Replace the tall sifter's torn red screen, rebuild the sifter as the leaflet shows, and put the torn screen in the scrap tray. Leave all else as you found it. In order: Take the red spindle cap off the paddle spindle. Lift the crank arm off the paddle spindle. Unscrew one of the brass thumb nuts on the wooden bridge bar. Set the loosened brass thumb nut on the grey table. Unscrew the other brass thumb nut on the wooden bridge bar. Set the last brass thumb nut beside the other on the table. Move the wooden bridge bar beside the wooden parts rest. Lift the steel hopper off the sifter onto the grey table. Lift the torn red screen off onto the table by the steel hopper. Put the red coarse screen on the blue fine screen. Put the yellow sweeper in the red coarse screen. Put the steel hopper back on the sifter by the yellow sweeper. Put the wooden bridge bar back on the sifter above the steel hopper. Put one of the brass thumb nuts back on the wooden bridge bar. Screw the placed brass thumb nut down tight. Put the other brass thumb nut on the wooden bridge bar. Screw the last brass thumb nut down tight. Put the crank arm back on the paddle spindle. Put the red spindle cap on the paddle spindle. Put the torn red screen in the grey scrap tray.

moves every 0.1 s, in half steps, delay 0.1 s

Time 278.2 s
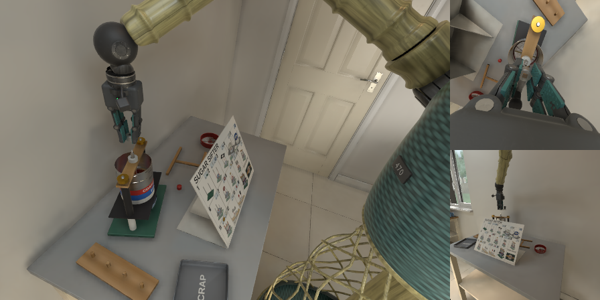C538 R447597377501600500400501494020e538479429

R499540497499494502500e489526503
R501526498
R500512500
hold
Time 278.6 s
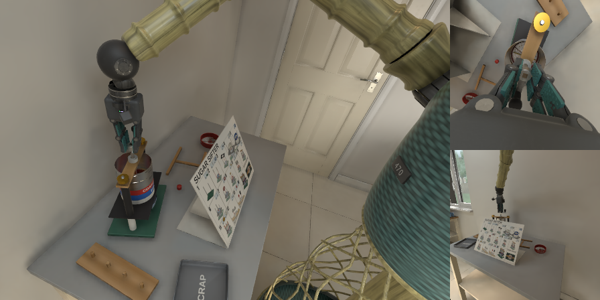C538 R447605376500600500400500490020e536484429

hold
hold
R500502500
R500506500
R501508498
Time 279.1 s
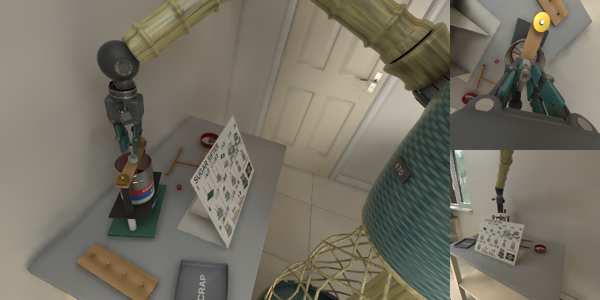C538 R446605376500600500400500490020e535484429

R501508498
R503510499
R502510501
R500510500
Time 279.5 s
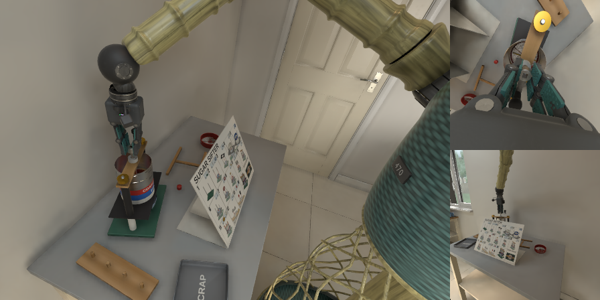C538 R447607376500600500400500490020e535485429

R500510500
R501510498
R501510498
R500510500
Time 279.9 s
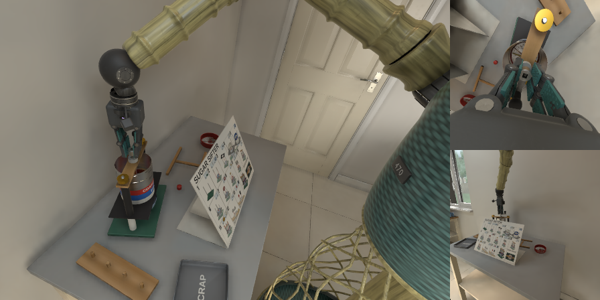C538 R447610376500600500400500490020e534486428

R500510500
R500510500
R501508498e497510503
R501506498
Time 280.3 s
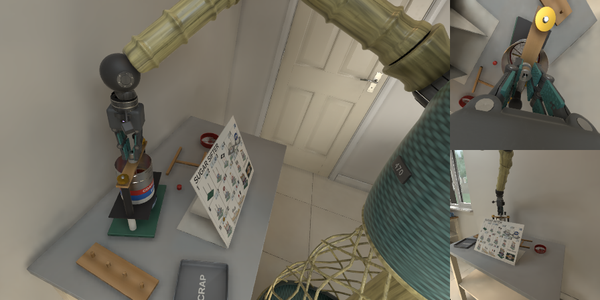C538 R447612376500600500400500490020e533488428

hold
hold
hold
R500500500500500500518
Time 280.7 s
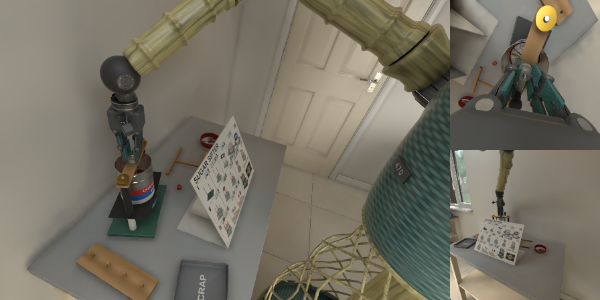C538 R447613376500600500400500490020e533489428

hold
hold
hold
hold
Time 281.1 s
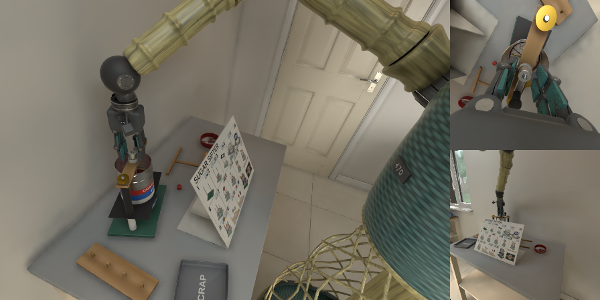C538 R446613376500600500400500490038e533489429

hold
R503488499
R503476499
R502454501
R503438503e520468509
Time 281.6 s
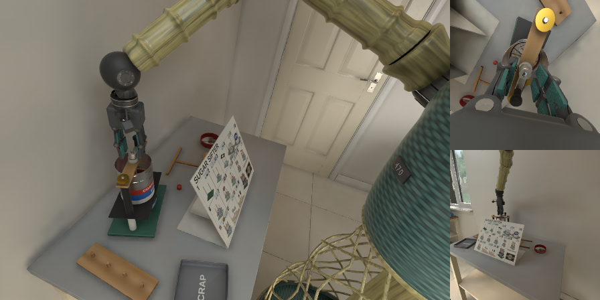C538 R447610376500600500400500490038e534487429

R518432516e530462523
R534438530e541456535
R548460546500502500500e544462544
R556490552e543476548
